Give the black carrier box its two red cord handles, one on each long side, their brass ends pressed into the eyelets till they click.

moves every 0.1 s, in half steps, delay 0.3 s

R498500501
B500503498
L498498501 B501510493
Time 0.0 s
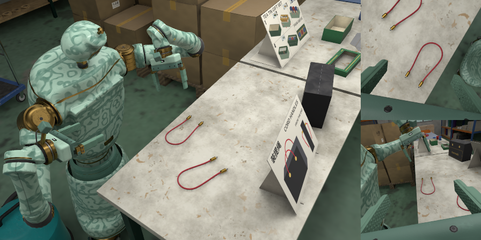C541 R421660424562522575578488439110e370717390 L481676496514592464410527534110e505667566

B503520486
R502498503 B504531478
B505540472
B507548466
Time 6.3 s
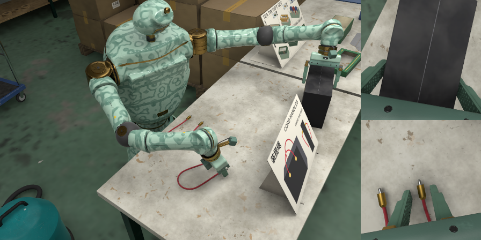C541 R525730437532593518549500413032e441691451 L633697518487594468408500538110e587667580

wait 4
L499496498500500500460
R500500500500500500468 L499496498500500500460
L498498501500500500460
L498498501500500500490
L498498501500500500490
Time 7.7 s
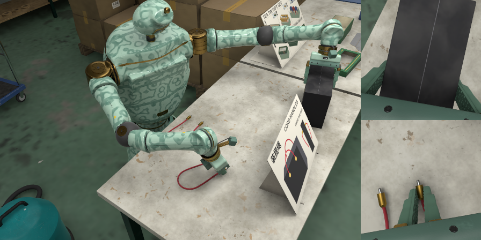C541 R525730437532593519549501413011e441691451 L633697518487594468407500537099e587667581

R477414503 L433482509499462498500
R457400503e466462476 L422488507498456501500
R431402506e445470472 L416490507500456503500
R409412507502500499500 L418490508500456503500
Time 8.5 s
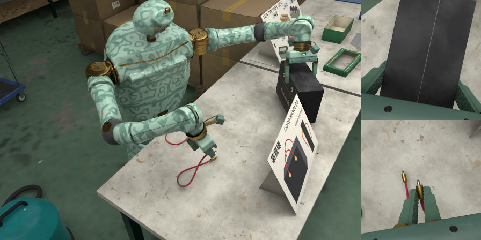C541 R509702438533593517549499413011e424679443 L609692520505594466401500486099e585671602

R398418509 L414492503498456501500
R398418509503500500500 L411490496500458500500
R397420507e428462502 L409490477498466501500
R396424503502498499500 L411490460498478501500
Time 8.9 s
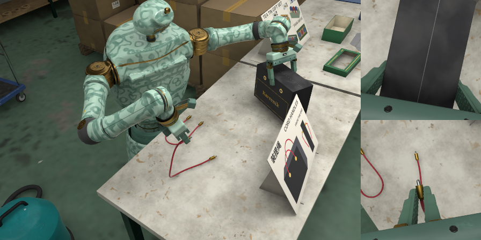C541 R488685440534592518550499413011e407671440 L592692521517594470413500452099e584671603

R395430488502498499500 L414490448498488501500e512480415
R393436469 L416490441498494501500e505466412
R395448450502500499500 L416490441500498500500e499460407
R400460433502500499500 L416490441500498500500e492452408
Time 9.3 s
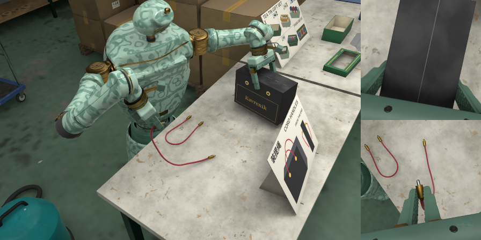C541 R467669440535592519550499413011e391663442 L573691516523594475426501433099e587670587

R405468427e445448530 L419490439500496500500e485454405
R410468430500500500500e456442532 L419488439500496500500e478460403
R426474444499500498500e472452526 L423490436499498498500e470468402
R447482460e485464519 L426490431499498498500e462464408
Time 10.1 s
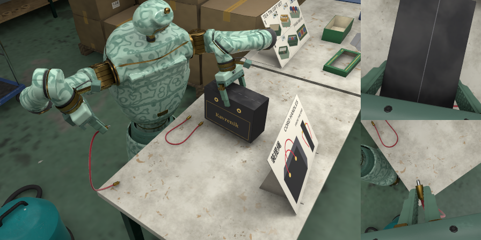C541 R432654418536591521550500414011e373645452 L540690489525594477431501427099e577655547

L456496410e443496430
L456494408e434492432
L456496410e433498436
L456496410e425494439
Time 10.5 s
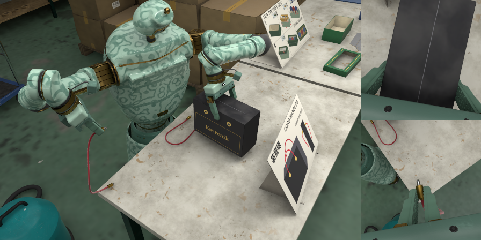C541 R432654417536591521550500414011e373645452 L530691470525594477432501427099e565654530

L457496409e420486446
L458492413e416488451
L466494430e425496459
L475494448e440496471
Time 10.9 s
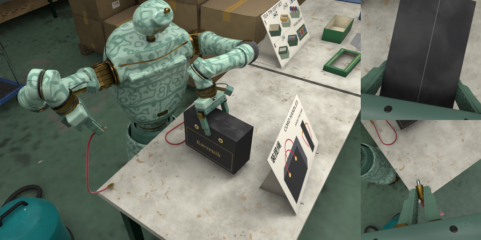C541 R432654417536591521550500414011e373645452 L519692448525594477432500427099e549652517

L488492471e463496485
Le486496495
L500490503500500500500
L500494503
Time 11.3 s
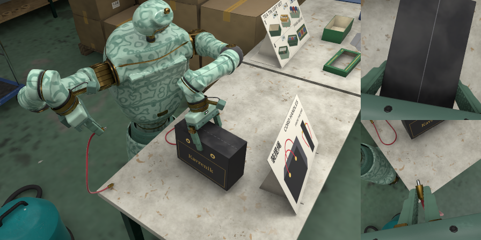C541 R432654417536591521550500414011e373645452 L513692436525594477431500427099e536652511

hold
hold
hold
R499496506 L498490504
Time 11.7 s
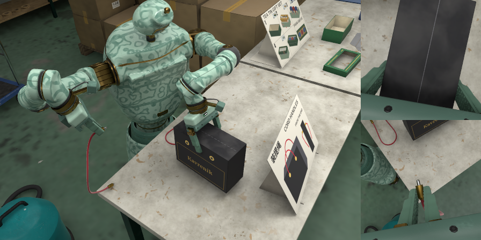C541 R432654417536591521550500414011e373645452 L514692436525594477432500427099e536652511

hold
hold
hold
L500502503
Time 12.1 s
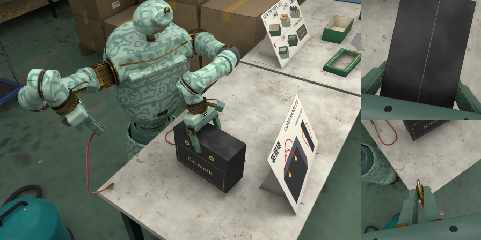C541 R432654417536591521550500414011e373645452 L514692436525594477431500427099e536652511

L498514504
L498518504
L500514503
L500504503
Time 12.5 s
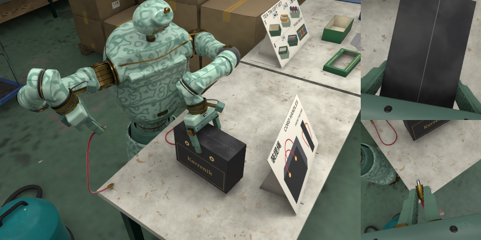C541 R432654417536591521550500414011e373645452 L513695436525594477431500427099e537653511

L500502503500500500511
hold
hold
hold
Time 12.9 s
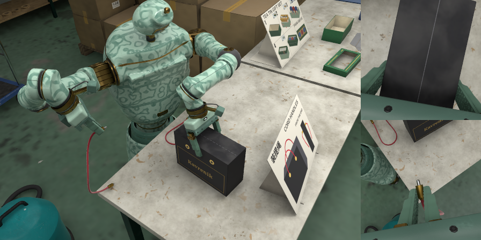C541 R432654418536591521550500414011e373645452 L514697436525594477431500427110e537655511

hold
R500498503
hold
hold
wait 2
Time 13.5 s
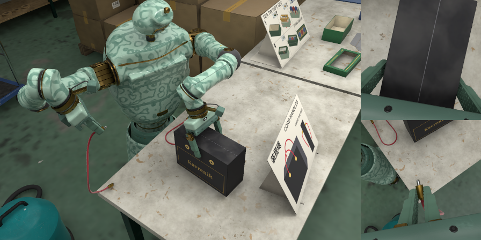C541 R432654418536591521550500414011e373645452 L514697436525594477431500427110e537655511

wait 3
R519498518499498498500 L493476508
R543498535498494497500 L487450515
R566498553496492495500 L481428525500498500500
R583498557496492495500 L480424533500490500500
R596500545495490494500 L484446551499472498500
R601504523494488492500 L488474573500454500500
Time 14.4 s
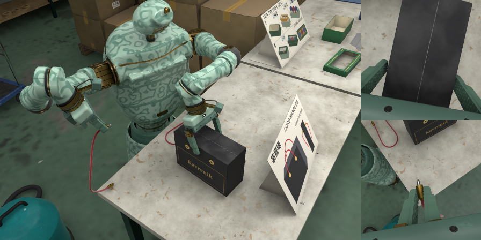C541 R438654422536591520553498415011e375647450 L512691438525594477432500427110e536649512

R603510489494486492500 L493490592500438500500e520466522
R598514460494488492500 L493496605502428499460e514462525
R590524446494490492500 L493498612502422499460e516460528
R583540443494490492500 L491498613502420499460e516464528
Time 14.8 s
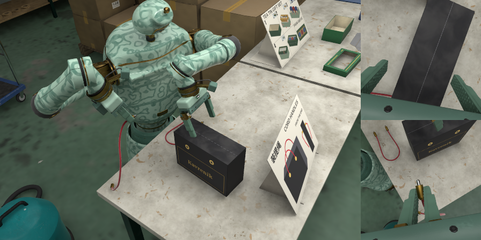C541 R458655429538590520559493420011e388648445 L509681451530594483452500413110e538641516

R576560451495490494500 L490502611502420499460e517472525
R568578457495492494500 L489510607503422500462e524488522
R561586465495494494500 L488534595503424500500e529516508
R555590470496494495500 L485564582504426499500e532548493
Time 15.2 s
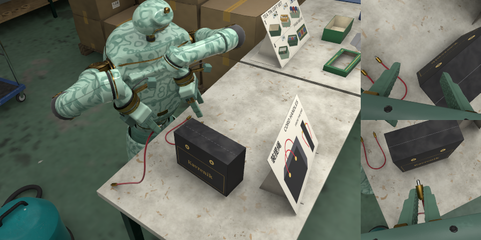C541 R479664417541589521566487426011e405650442 L507681477536593504514499401040e543634521

R554592471495494496500 L485590559504434499500
R554594471495494496500 L487608538503446500500
R552582480496494495500 L489612529501458502500
R548568490496496495500 L494604528500468500500
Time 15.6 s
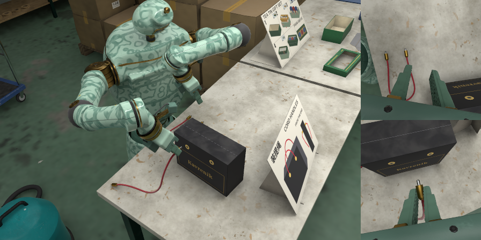C541 R492683410543588521569483430011e415660441 L505693494530593523562500421032e549643521

R542540505 L500582523500480500500
R532518515 L505556516
R517504515 L505528509
hold
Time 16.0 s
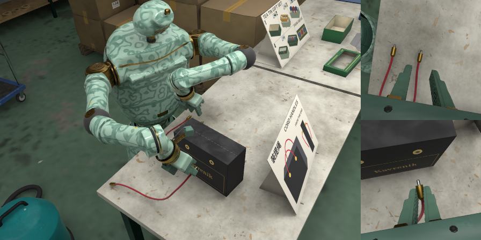C541 R502697408545587521571480432011e423667442 L504715499523593530579500439032e554663518

hold
R498498501
hold
hold
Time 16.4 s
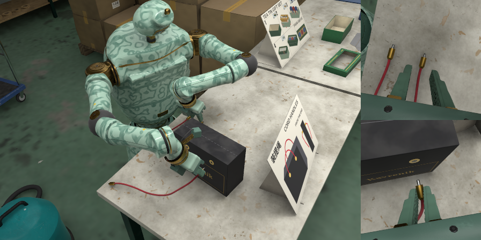C541 R504698410545587521571479432011e424668442 L504718500523593530579500439032e555666519

hold
R500498500
hold
hold
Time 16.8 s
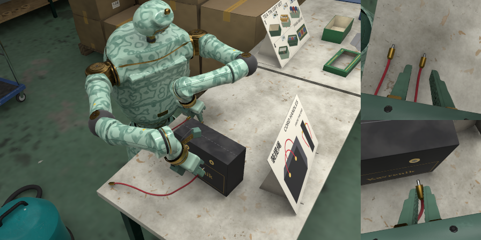C541 R504698410545587521571479432011e424668442 L504718500523593530579500439032e555666519

hold
hold
hold
R491474502501500502500
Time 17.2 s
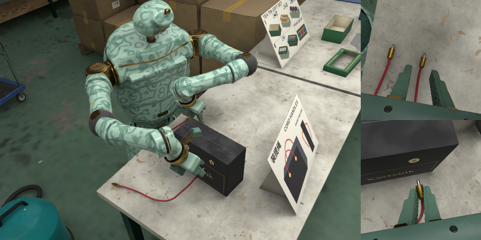C541 R505698410545587521571479432011e425668442 L504718500523593530579500439032e555666519

R485446504501500504500
R479422506503502508500
R477412513505504509500
R473410524505504509500
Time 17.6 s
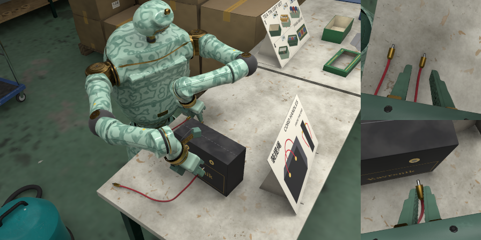C541 R503693410544587521571481432011e424664442 L504718500523593530579500439032e555666519

R470412536506504508500
R471418550506504508500
R475426562506502508500 L501504504
R476432570506502508500 L510522510500504500500
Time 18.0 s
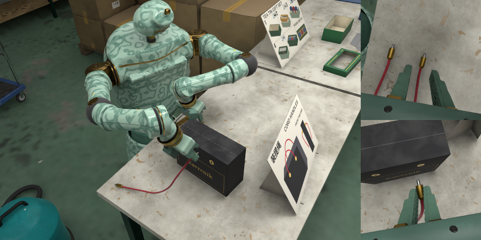C541 R498674414539589523570488429011e424652444 L504718500523593530579500439032e555666519

R474436574506502508500 L517540515502510499500
R475438575505502506500 L515544513
R475440572505502506500 L509538508500506500500
R479448562505502506500e489476509 L502530503
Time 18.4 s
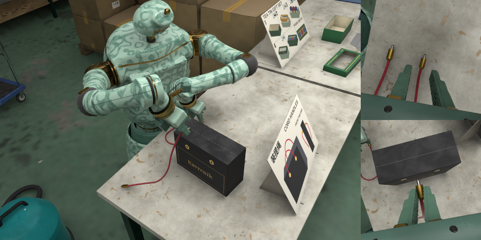C541 R493661426535590525569494428011e418644445 L506722502524593530578500437032e557669520

R483462546504502505500e498484504 L500524503
R490480526 L498514501
R496494508501500502500
hold
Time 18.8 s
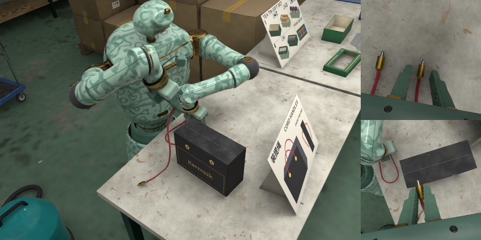C541 R488649440531591527568499426011e415639447 L507729503525592529575500434032e557673521

hold
hold
hold
hold
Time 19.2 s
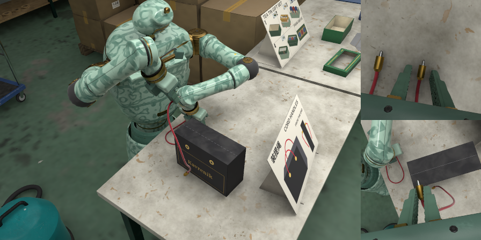C541 R488648442530591528568500426011e415639447 L507730503525592529575500434032e557673521

hold
hold
hold
hold
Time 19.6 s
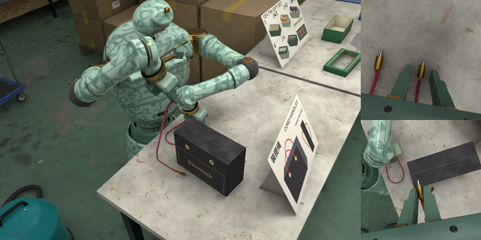C541 R488648442530591528568500426011e415639447 L507730503525592529575500434032e557673521

hold
hold
hold
hold
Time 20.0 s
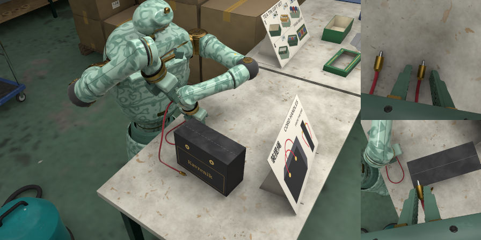C541 R488648442530591528568500426011e415639447 L507730503525592529575500434032e557673521

hold
hold
hold
hold
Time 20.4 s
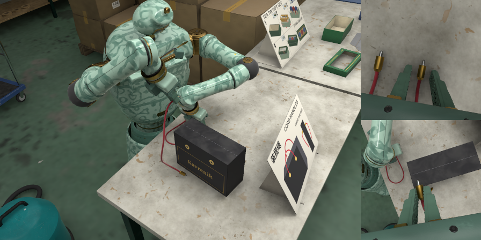C541 R488648442530591528568500426011e415639447 L507730503525592529575500434032e557673521

hold
R483500488 L500504500
R466500473 L499502498500500500468
R457498468
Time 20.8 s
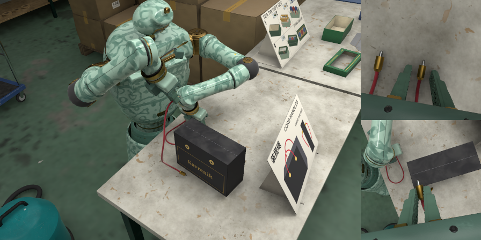C541 R488648442530591528568500426011e415639447 L507730503525592529575500434032e557673521

R457500468499500498500 L500502500
R457500468
R456500466 L501496502
R456500466 L501472502
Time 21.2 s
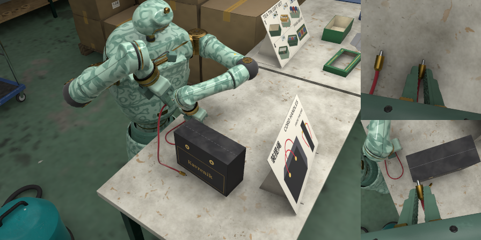C541 R481648437531591528567500426011e408639446 L507730503525592529575500434011e557672520

R457500468500498500500 L502444499498502501500
R456500466499498498500 L507416487500518500500
R460508465 L519400472503540498500
R469522461497500500500 L531406455504560495500e479394506
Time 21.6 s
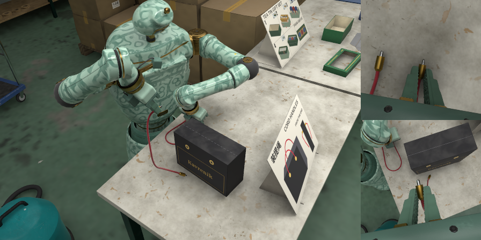C541 R471648429531591527568499426011e402638447 L507726503525592529575500434011e558668521

R481536459496500498500 L538422445505572494500
R496546462496498495500 L542430440505578494500
R506552465496498495500 L539430437504582495500
R511552469496498495500 L539430437504582495500
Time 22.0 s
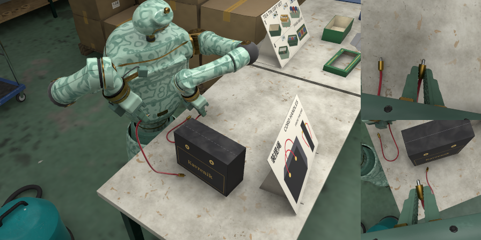C541 R464653420533591526568496427011e398639447 L514705494536591518543501410011e554647522

R516552472496498495500 L539432437504580495500
R526554475496498495500 L537432436504580495500
R537556479496500495500 L535432437504582495500
R552558485495500494500 L535432437502582496500
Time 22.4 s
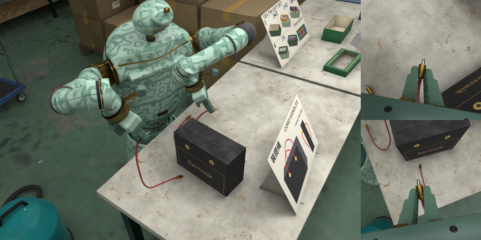C541 R466664413535590525570492429011e399646444 L522690480544590497485504401011e552632528

R564558491495498494500e535546490 L534432436502582496500
R568560493495498494500 L532434437504580495500
R568562490497498492500 L532434437504578495500
R568562490497498492500 L528444445502574496500
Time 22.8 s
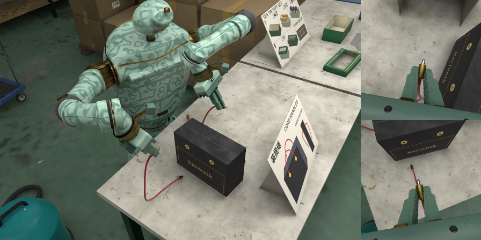C541 R474675409538589523570488429011e405654442 L528678467539589477437508423011e555627535

R568560493495498494500 L524460453500566497500
R569558494495498494500 L521494466498556497500
R566552500495498494500 L518528478498550497500
R557534514 L519562488498558497500
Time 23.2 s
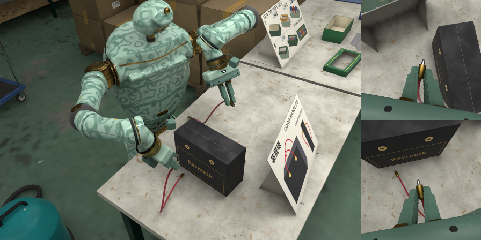C541 R491690407542588522570483431011e415662441 L535664454522589460404512474011e558628538

R541514524498500497500 L519586495496570498500
R523502520 L520598500496576498500
L517600502496578498500
L513590500496570498500
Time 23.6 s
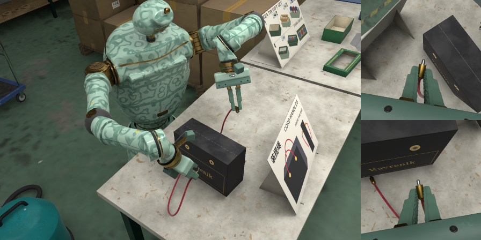C541 R503698409545587520571480432011e423667442 L539676450505588453403514517011e568639541

L505574496496558498500
L491546485498538497500
L480522478499518498500
L482506483
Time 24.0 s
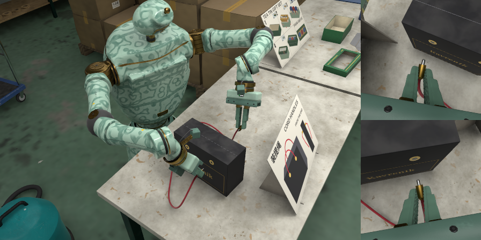C541 R504698410545587520570479432011e423667442 L542694450483587453421516559011e575654543

hold
L500498503500500500500
hold
hold
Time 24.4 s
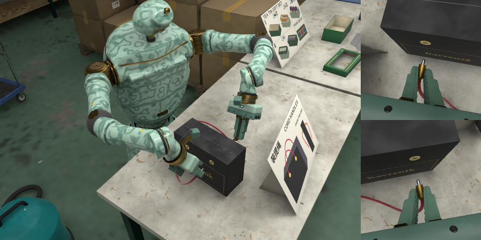C541 R504698410545587520570479432011e423667442 L539698446478587455429517568011e573656540

hold
hold
hold
hold
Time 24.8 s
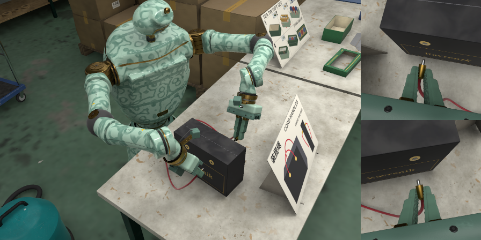C541 R504698410545587520570479432011e423667442 L539698446478587455429517568011e573656540

hold
hold
hold
hold
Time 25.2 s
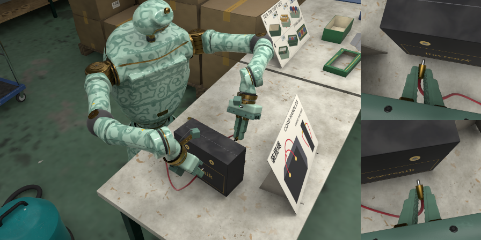C541 R504698410545587520570479432011e423667442 L539698446478587455429517568011e573656540

hold
hold
hold
hold
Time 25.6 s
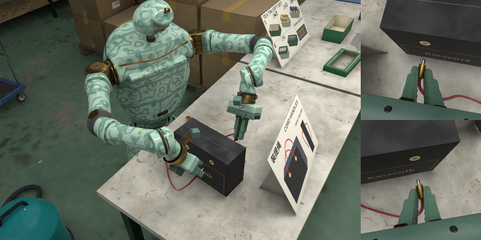C541 R504698410545587520570479432011e423667442 L539698446478587455429517568011e573656540

hold
hold
hold
R518496517492500506500 L491496489508498494500
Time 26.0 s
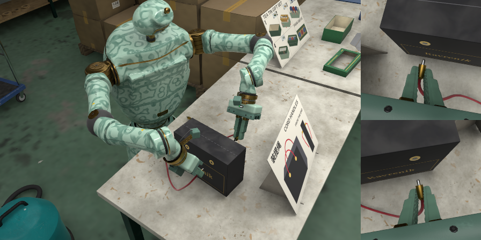C541 R504698410545587520570479432011e423667442 L539698446478587455429517568011e573656540

R533494530487500513500 L484496477514494489500
R529494528489500511500 L482496476511496489500
R518496519 L485498484505498494500
R512498516498500501500 L486498488
R511498514 L487498490
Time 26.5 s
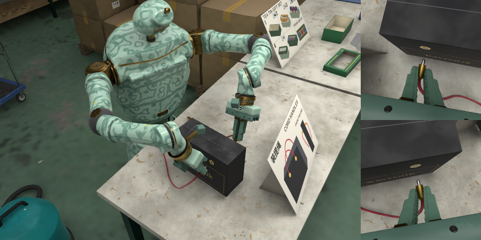C541 R508698413540590515572479433011e427665443 L537698443483590461428516568011e567653533

R511498514 L489498489
R512498516 L487498487
R515498519 L483498485
R516498521 L483498485
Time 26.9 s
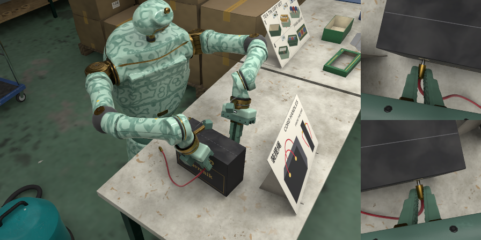C541 R511698416538591513572480433011e428665443 L535698440485591462428516568011e565652530

L486498488
R509498515
hold
hold
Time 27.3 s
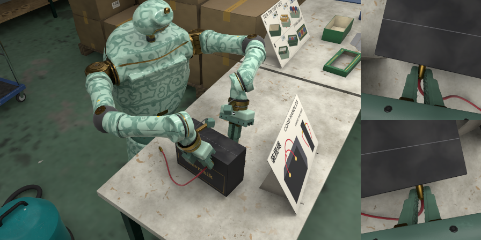C541 R512698417538592512571479433011e429665444 L534698439486592463428516568011e563652528

R503498508 L495500496
R498498501 L500500503
R497498500502498499500 L502500503498500501500
hold
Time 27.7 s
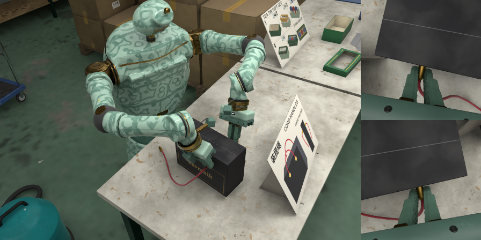C541 R512698417538592512571479433011e429665443 L533698439486592463428517568011e563652528

hold
R497498500500500500521 L502498503500500500521
hold
L500498503
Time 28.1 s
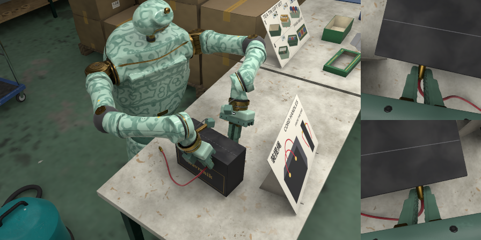C541 R512698417539591514572480433012e429665444 L533698439485591462428517568013e564652529

hold
R496496498 L500496503
R485482491 L508482514
R469466486500498500500 L515468532500502500500
R444464496500488503500 L505468552502516499500
